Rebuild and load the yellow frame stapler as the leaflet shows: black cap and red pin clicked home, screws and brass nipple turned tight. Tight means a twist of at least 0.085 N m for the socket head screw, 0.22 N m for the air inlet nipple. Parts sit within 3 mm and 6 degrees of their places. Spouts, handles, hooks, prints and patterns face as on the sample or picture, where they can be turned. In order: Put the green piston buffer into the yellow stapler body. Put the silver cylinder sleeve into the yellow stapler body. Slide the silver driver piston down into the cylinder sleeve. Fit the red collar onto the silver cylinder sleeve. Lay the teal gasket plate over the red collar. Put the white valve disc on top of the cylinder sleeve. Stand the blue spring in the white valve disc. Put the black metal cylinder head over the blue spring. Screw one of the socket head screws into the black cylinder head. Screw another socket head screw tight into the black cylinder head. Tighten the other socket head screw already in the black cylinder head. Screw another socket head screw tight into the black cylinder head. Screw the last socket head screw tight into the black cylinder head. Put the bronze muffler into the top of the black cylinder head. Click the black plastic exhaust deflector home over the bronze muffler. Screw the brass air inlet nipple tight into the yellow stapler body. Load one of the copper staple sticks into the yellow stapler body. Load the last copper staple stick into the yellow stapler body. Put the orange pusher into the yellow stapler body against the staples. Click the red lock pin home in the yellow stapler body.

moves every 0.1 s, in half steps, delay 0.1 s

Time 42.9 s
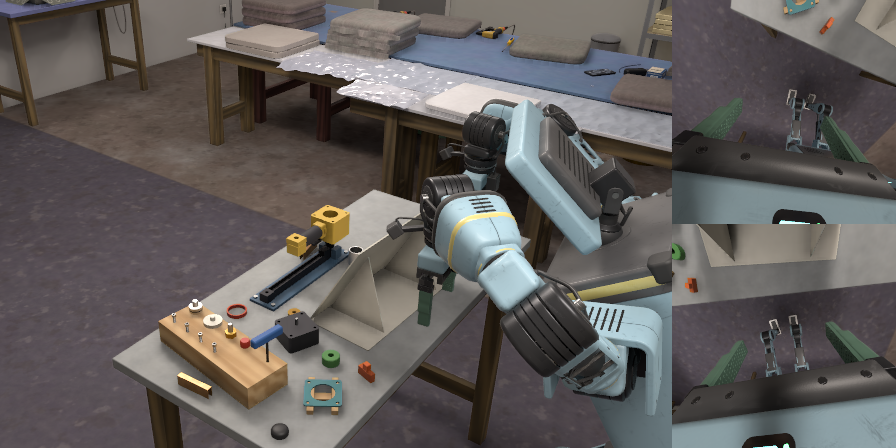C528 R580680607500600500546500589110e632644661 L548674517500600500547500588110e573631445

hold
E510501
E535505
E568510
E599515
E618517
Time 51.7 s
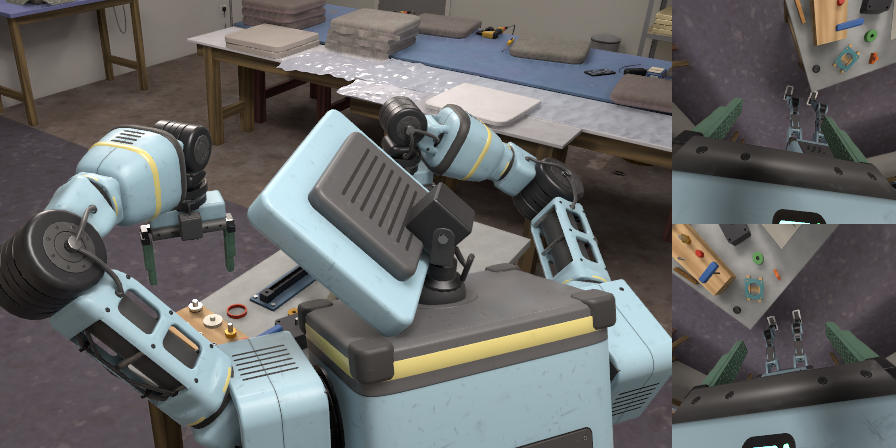C528 R528650538500600500594500535110e598630546 L445645493500600500594500534110e425593419

B500531480
B500529481
B500528482
B500526483
B500525483
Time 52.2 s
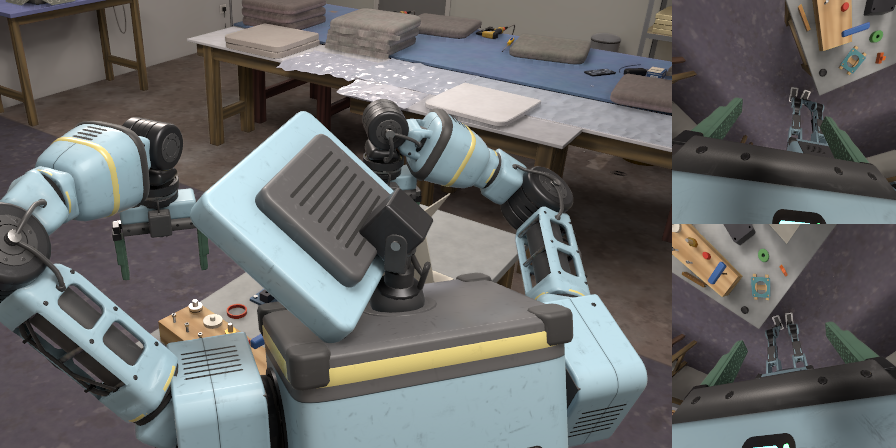C528 R521650534500600500596500528110e591630537 L434645495500600500596500527110e408593423

B501524484
B501523485
B500521487
B500519488
B500518489
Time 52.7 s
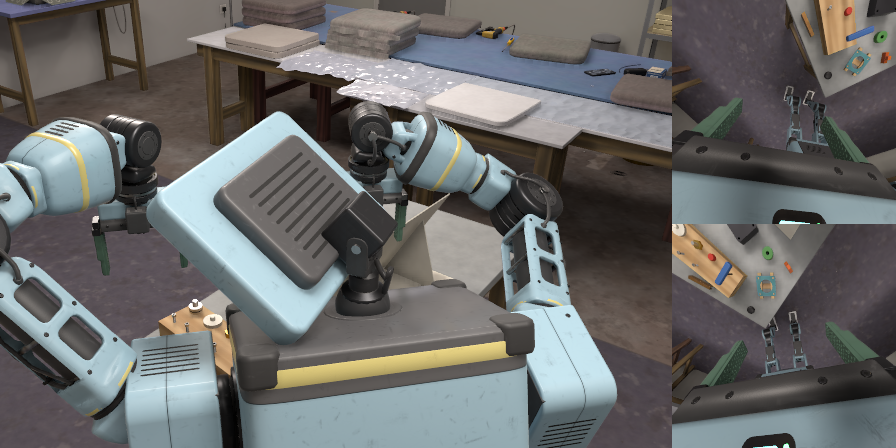C528 R515650531500600500597500522110e585630529 L426645498500600500598500521110e396593427

B500516489
B500515490
B500513492
B500511493
B500509494
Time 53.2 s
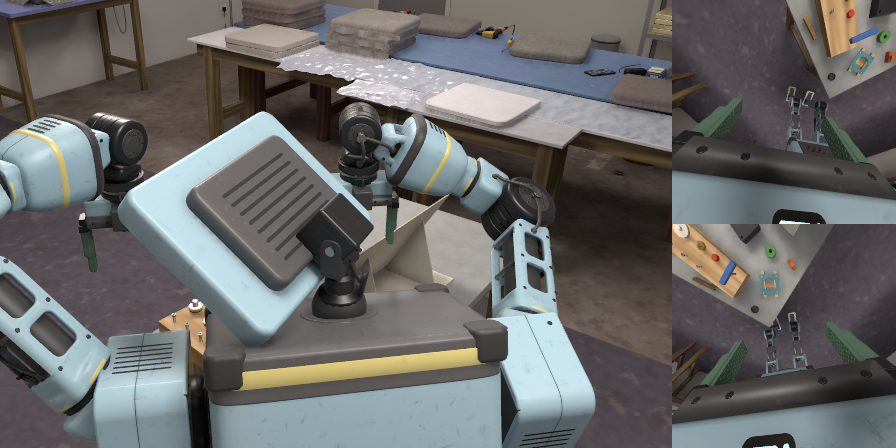C528 R510650530500600500598500519110e580630525 L420645499500600500598500518110e387593429

B500508495
B500506496
B500504497
hold
hold
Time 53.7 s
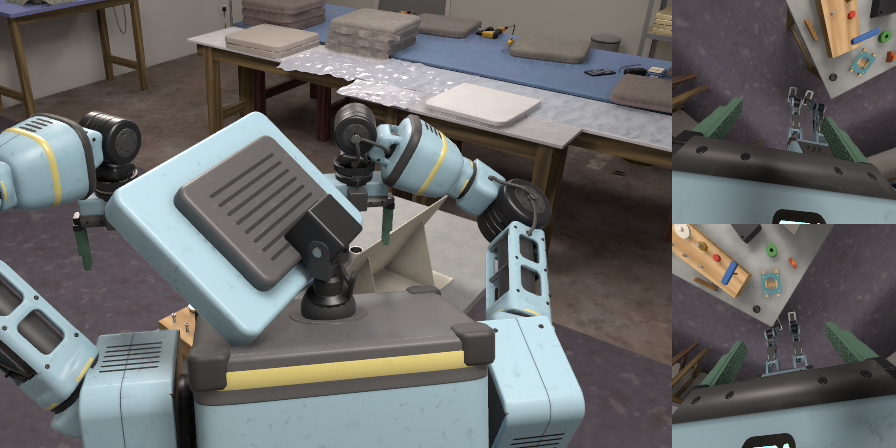C528 R509650529500600500599500517110e578630523 L418645500500600500599500516110e384593431

B500501499
B499503497
B498505495
B498506493
B498507492
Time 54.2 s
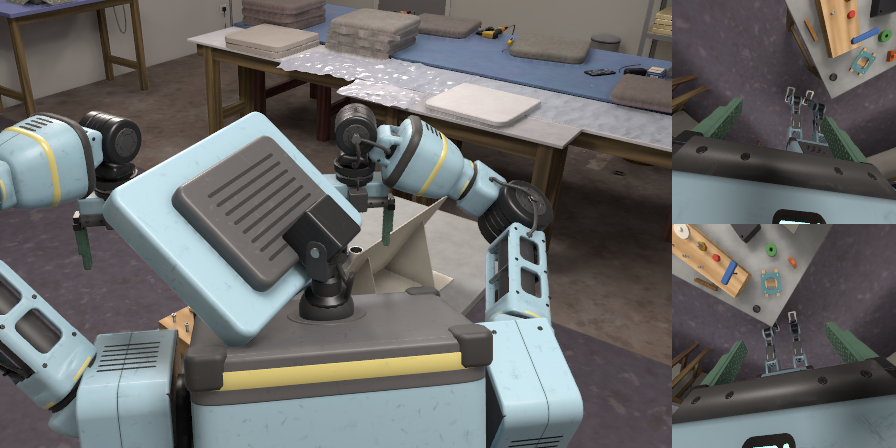C528 R509650528500600500599500516110e578630522 L418645500500600500599500515110e383593431

B498508490
B497510488
B496511486
B496512485
B496514484
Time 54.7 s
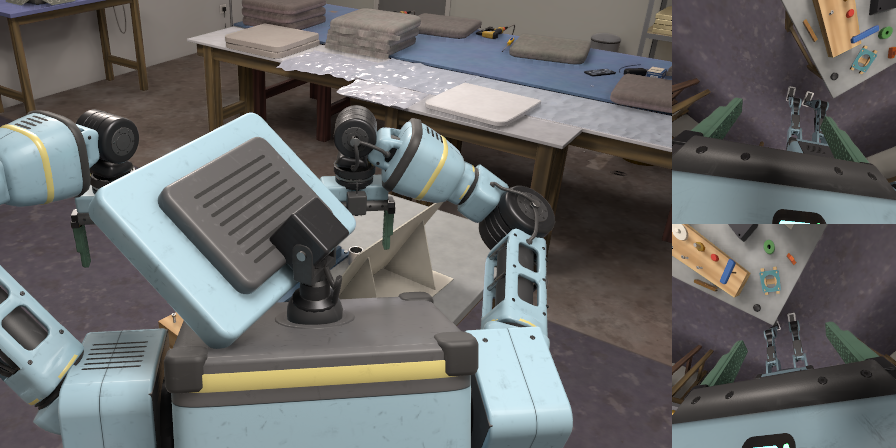C528 R509650525500600500599500512110e577630516 L417645502500600500599500511110e379593434

B496516482
B495517480
B494518478
B494519477
B494521476
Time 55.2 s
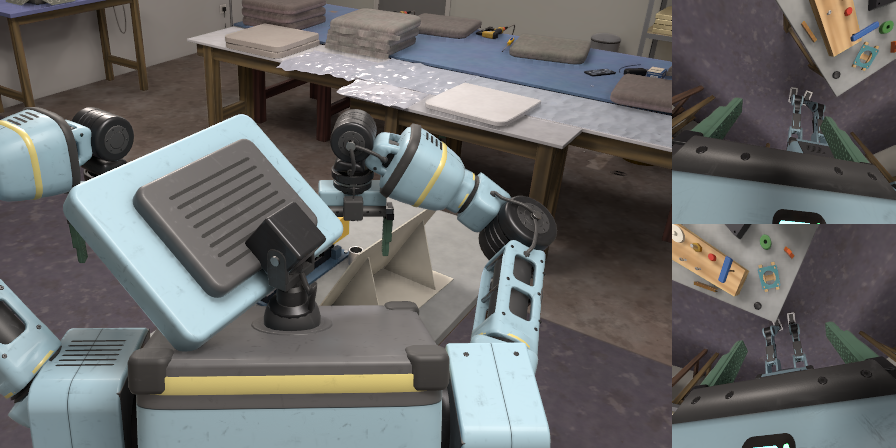C528 R508650521500600500600500504110e576630507 L415645504500600500600500503110e372593439

B494522474
B493523472
B493524471
B493526470
B492527469
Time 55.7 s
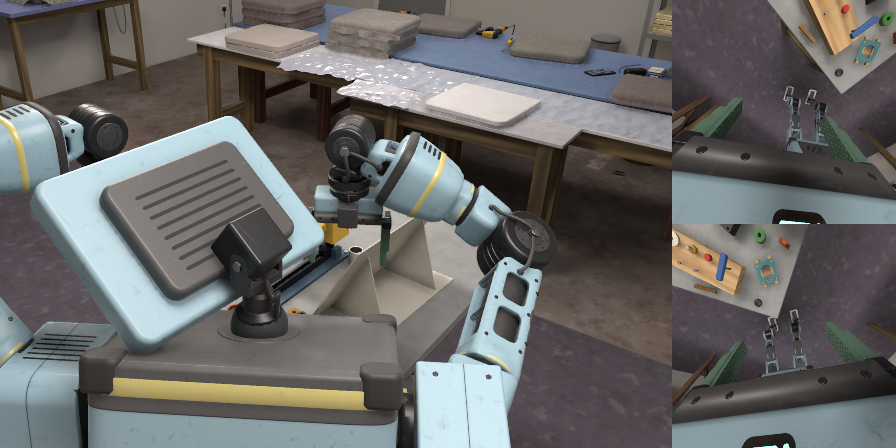C528 R506650514500600500600500494110e573630494 L412645507500600500600500493110e363593447

B492528467
B492529466
B492530464
B491531463
B491532462
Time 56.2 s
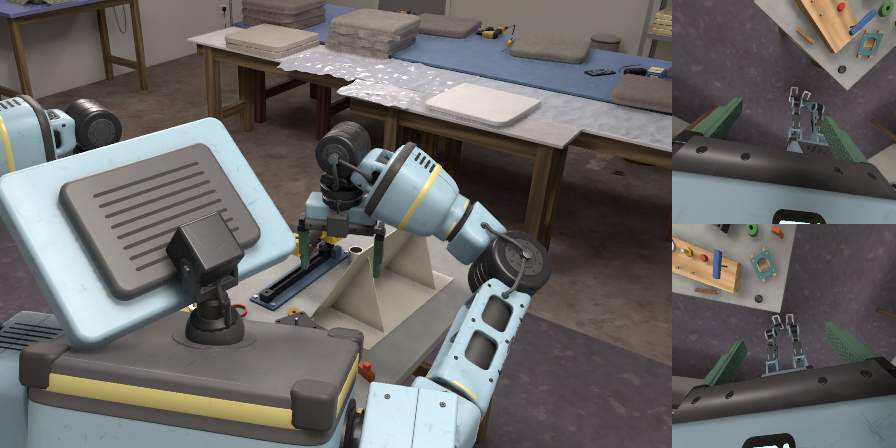C528 R503650507500600500598500481110e566630478 L409645512500600500598500480110e352593459

B491533461
B491533460
B490534459
B490536459
B490537458
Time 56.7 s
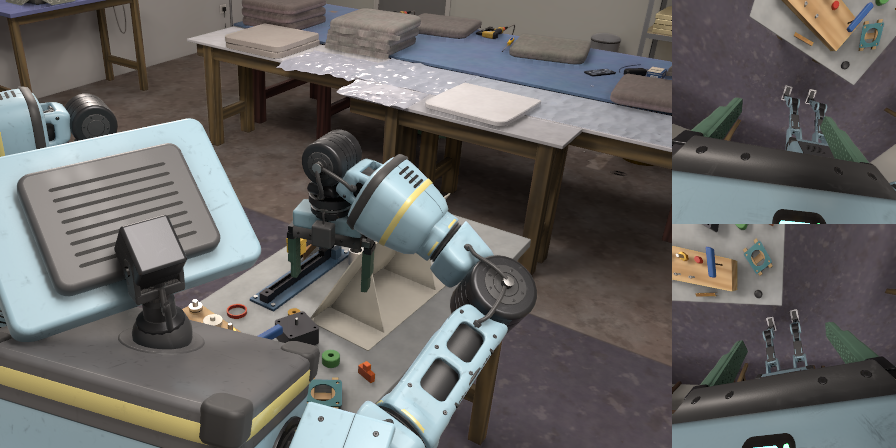C528 R499650498500600500594500466110e557630461 L406645518500600499594500465110e342593474

B490537457
B490537455
B490538455
B489539454
B489539454
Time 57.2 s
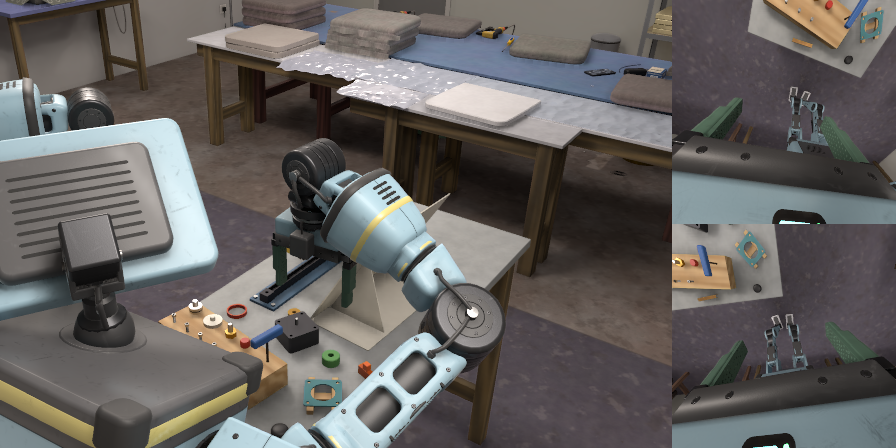C528 R492650490500600500587500451110e543630444 L404645525500600500587500450110e334593492

B489540453
B489540453
B489540452
B489541452
B489541451
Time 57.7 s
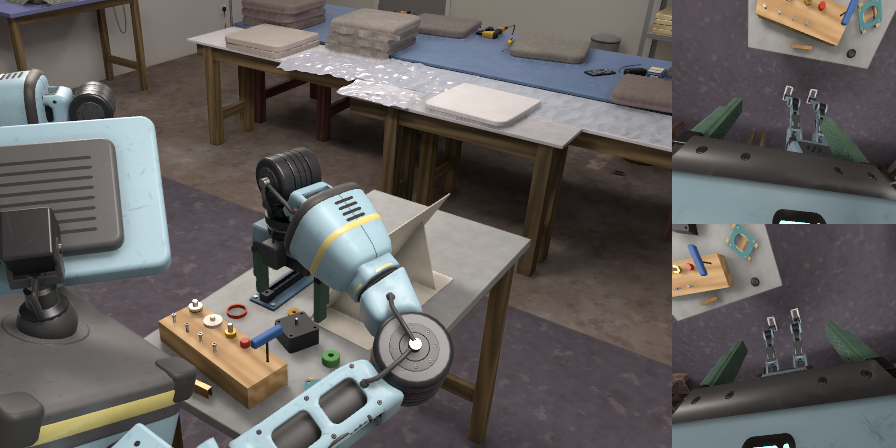C528 R483650482500600500577500436110e525630427 L403645533500600500576500435110e328593513

B489541451
B489542451
B489542451
B489542451
B489541451
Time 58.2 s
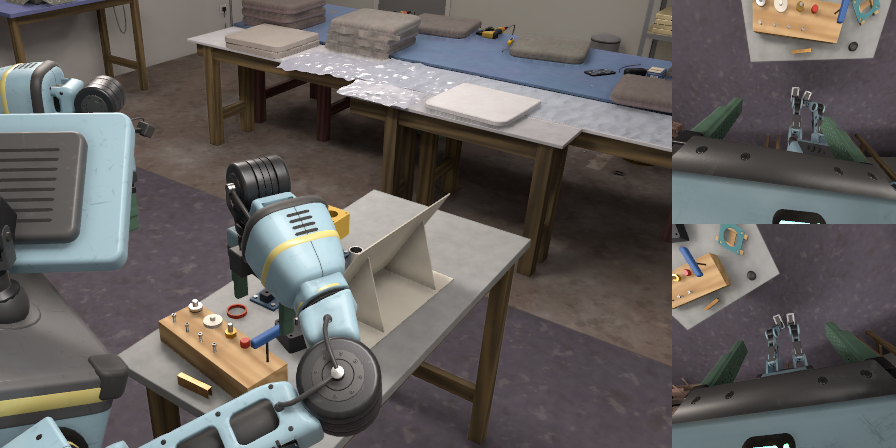C528 R473650477500600500563500423110e504630415 L403645541500600500563500422110e326593535

B489541451
B489541451
B488542451
B488542452
B489541452
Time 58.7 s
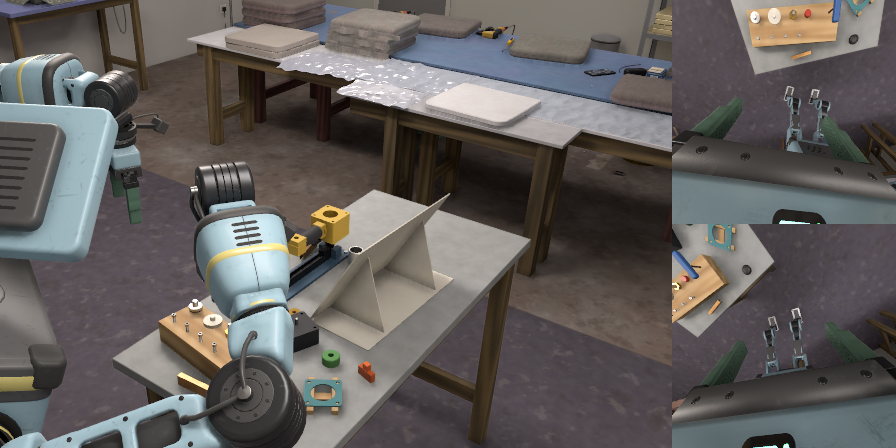C528 R462650472500600500548500412110e481630406 L406645549500600500547500412110e329593557

B489540452
B489540453
B490540454
B490539454
B489538454
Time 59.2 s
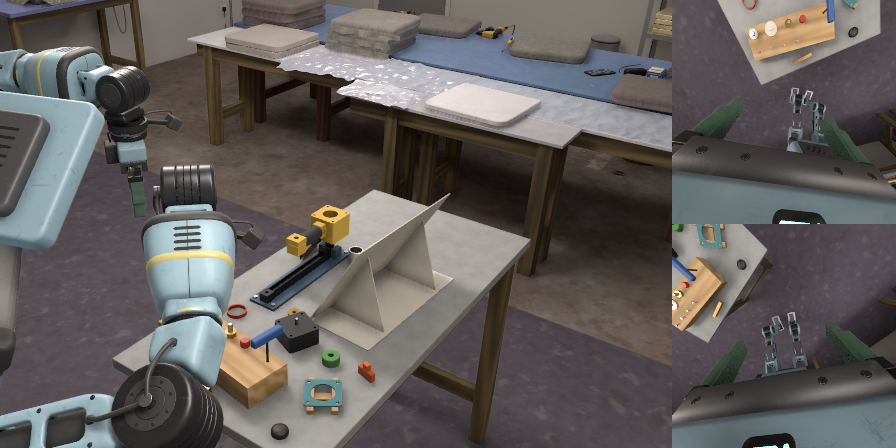C528 R451650471500600500531500405110e458630402 L409644556500600500531500405110e335593578

B489538455
B490538456
B490537457
B490536457
B490535458
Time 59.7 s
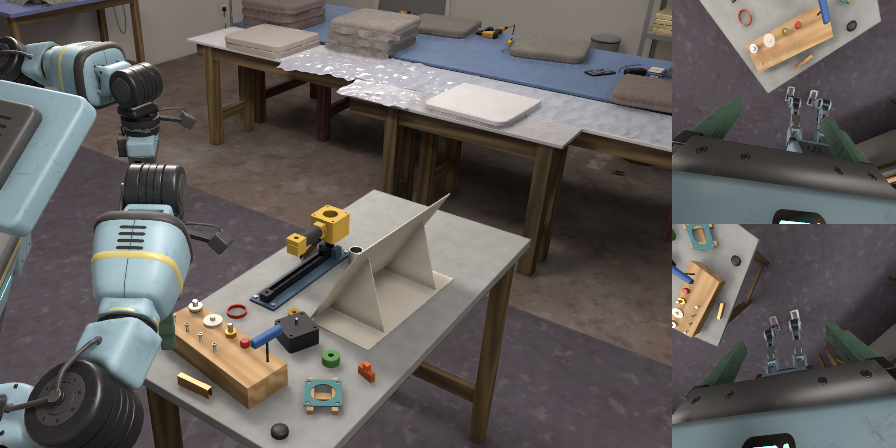C528 R440650471500600500515500401110e435630402 L413645562500600500514500401110e344593597

B491534459
B491533460
B491533462
B491532463
B491531464
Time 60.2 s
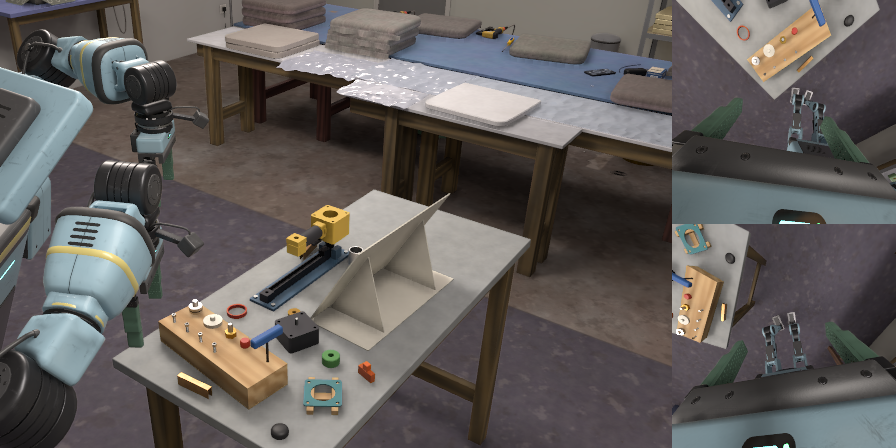C528 R431650472500600500500500400110e415630405 L418645567499600500499500400110e355593612

B491530464
B492529466
B492527468
B493526469
B493525469
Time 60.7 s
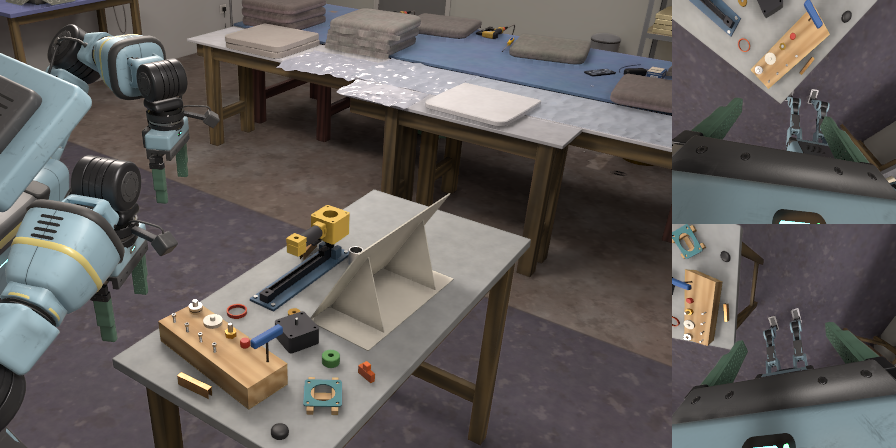C528 R423650475500600500487500401110e398630410 L423645570499600500486500401110e366593623

B493524471
B493523473
B493522475
B494521476
B495519477
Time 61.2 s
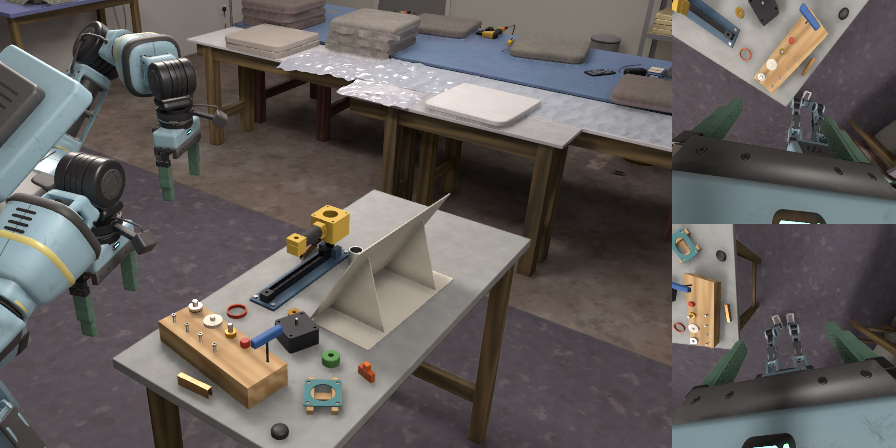C528 R417650478500600500476500403110e385630416 L427645572500600500475500403110e376593631

B495518479
B495516480
B495515482
B496514484
B496512486
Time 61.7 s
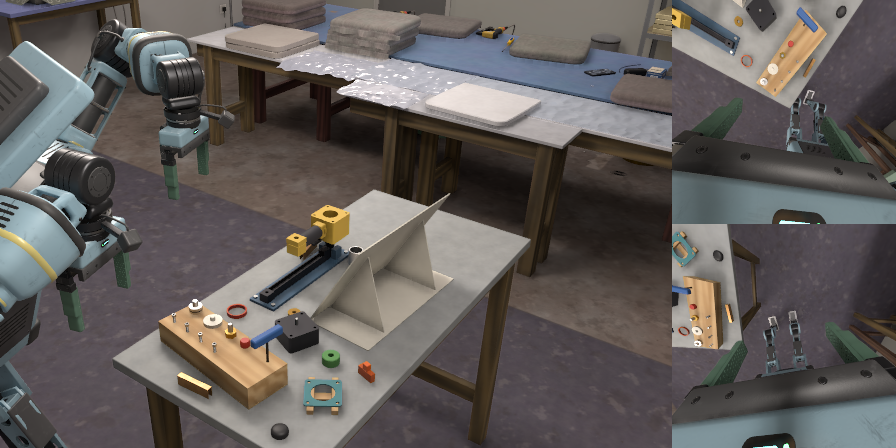C528 R413650480500600500469500405110e376630422 L430645574500600500468500405110e384593636

B497511487
B497509488
B497508490
B498507492
B499505494
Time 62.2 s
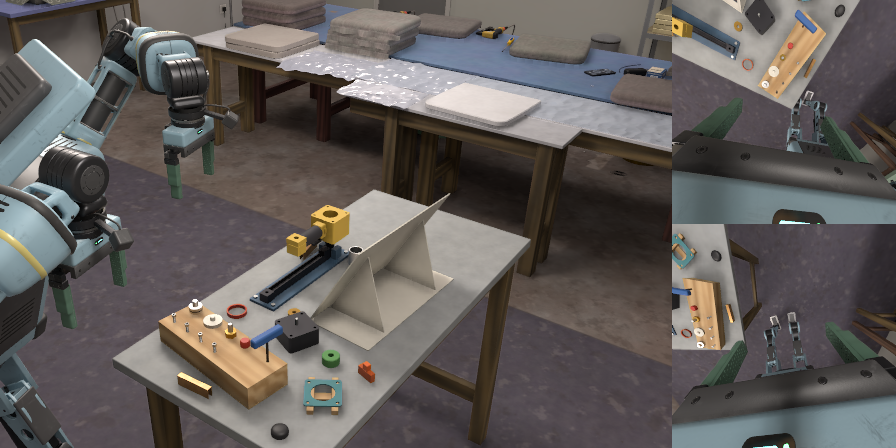C528 R410650482500600500465500406110e371630425 L431645574499600500464500407110e389593639

B499503496
B499502498
hold
hold
hold
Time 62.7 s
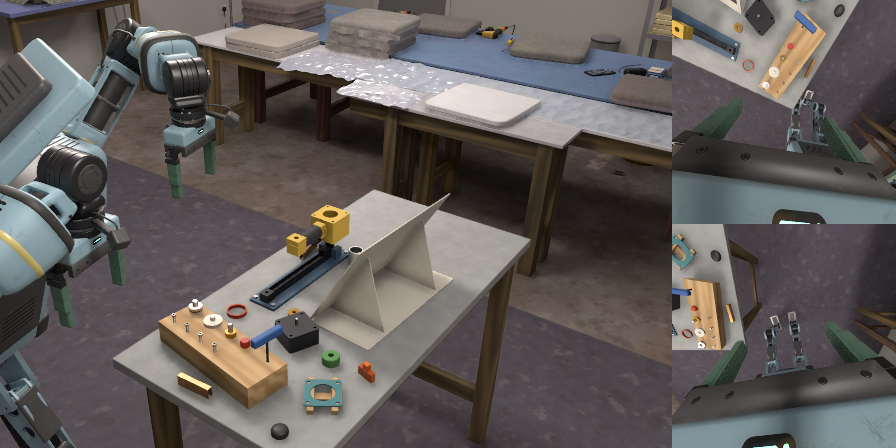C528 R410650482500600500464500407110e369630426 L432645575500600500463500407110e391593640

hold
E490500
E466500
E433500
E401500
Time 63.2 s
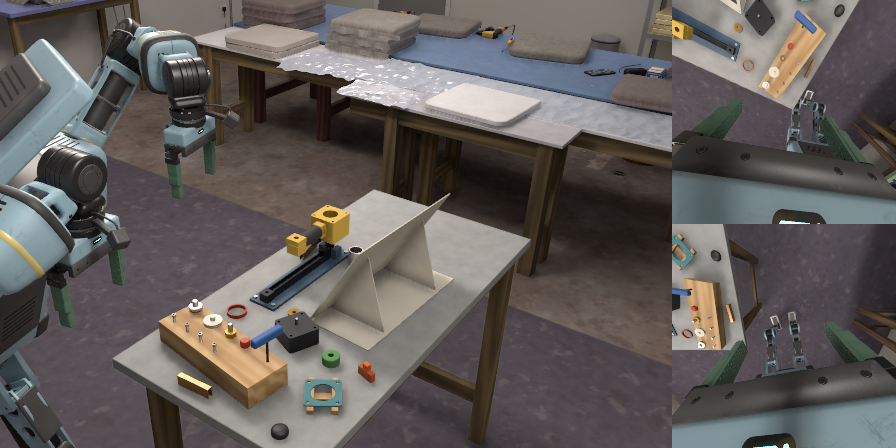C528 R410650482500600500464500407110e369630426 L432645575500600500463500407110e391593640

E380500
E374500
E385500
E412500
E447500
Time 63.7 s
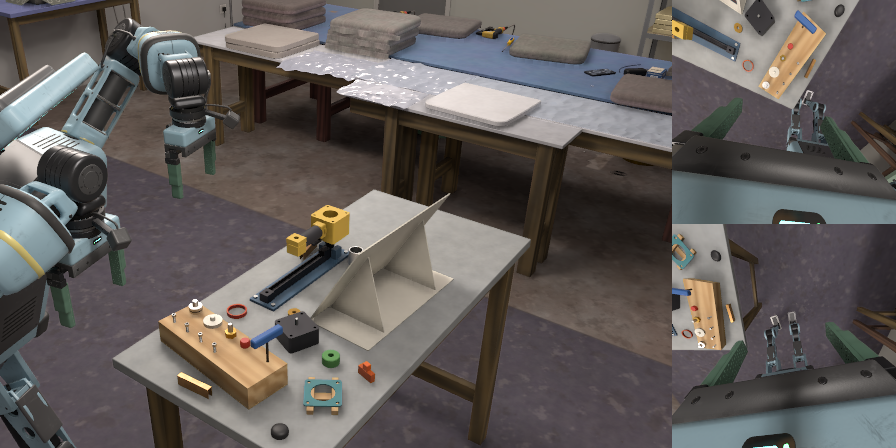C528 R410650482500600500464500407110e369630426 L432645575500600500463500407110e391593640

hold
hold
hold
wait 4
L500500502
L503498505498500499500
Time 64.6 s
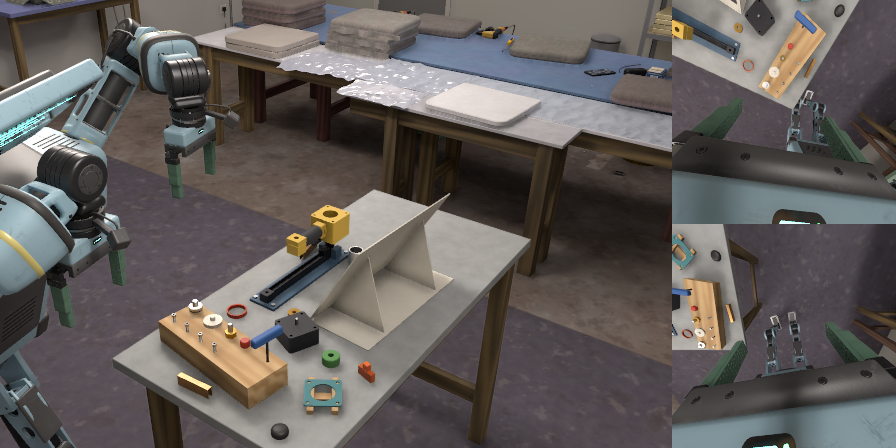C528 R410650482500600500464500407110e369630426 L432645575500600500463500407110e391593640

L509494510496498499500
L512492518493496498500e489506515
L516490523489496498500e484508520
L519488528487496497500e484512527
L523488534486496495500e483516533
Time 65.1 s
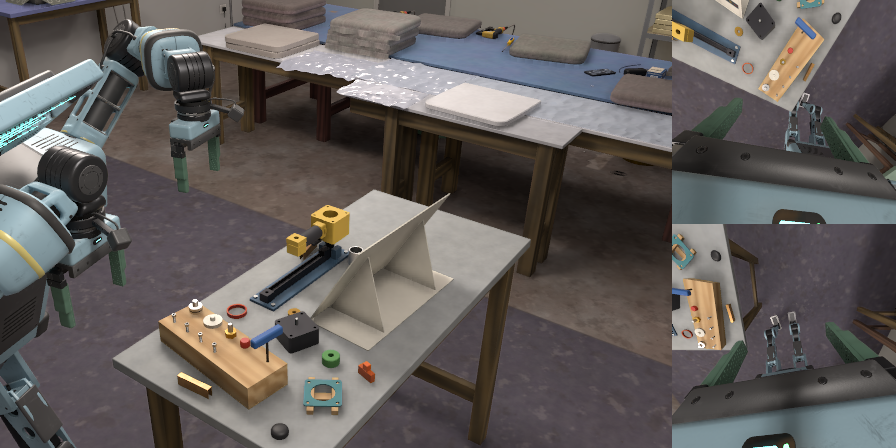C528 R410650482500600500464500407110e369630426 L435643578501600495465495406110e389595644

L526488539485496496500e482522535
L527488545483496496500e480528538
L529490551480496494500e479532542
L532490554478496493500e478536544
L533496558475496492500e480542546
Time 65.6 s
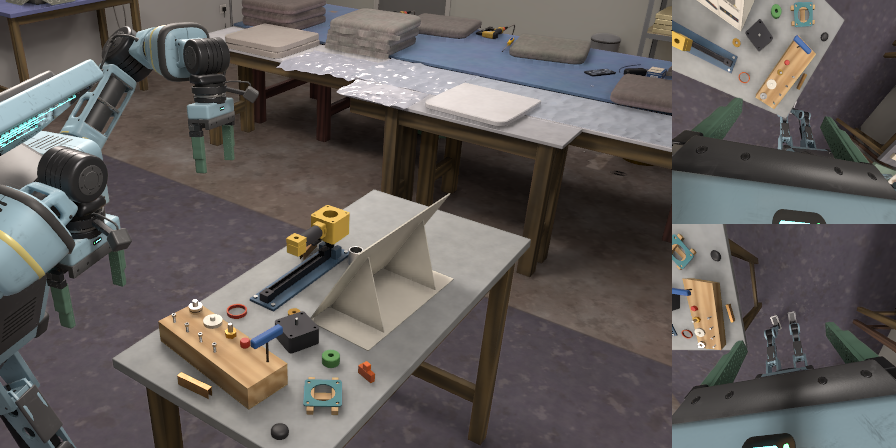C528 R410650482500600500464500407110e369630426 L442640589506598479468482407110e384601654

L535502559475496492500e482550545
L535506561475498492500e486554543
L535514559473500492500e489560540
L536520555473500490500e492566537
L539528550473502490500e500570533
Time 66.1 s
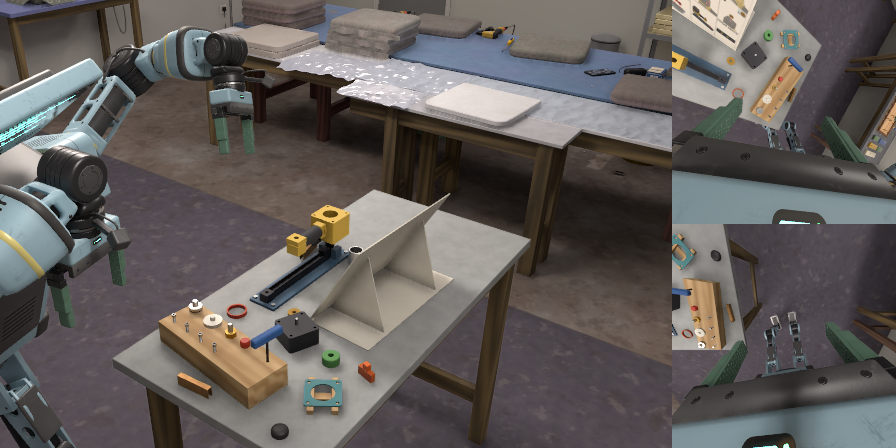C528 R410650482500600500464500407110e369630426 L451640606514589456468462413110e379616666

L541534544473504490500e507572527
L543542533475506490500e513574521
L544550520475508490500e520578516
L547550507476510487500e527574508
L548554495478512487500e535572500
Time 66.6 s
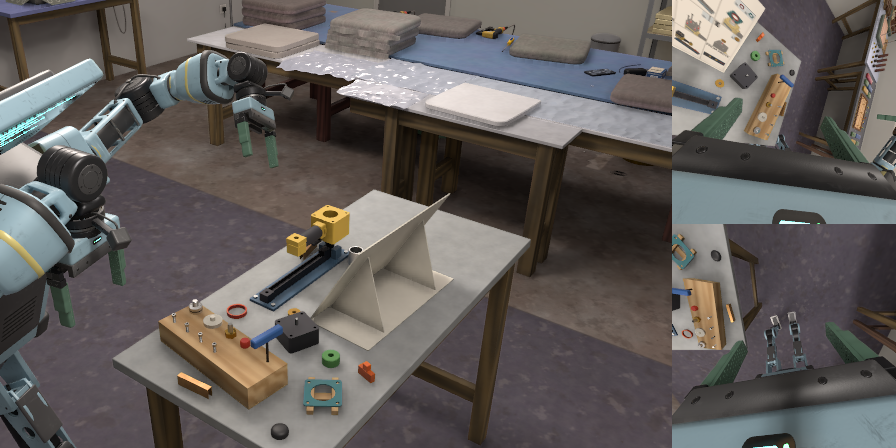C528 R410650482500600500464500407110e369630426 L462651616519573434460444427110e382636673

L551558480483514488500e543568492
L550558469487516489500
L549560464492518492500e558558476
L546562462499518496500e566548466
L544562459506520501500e573540454
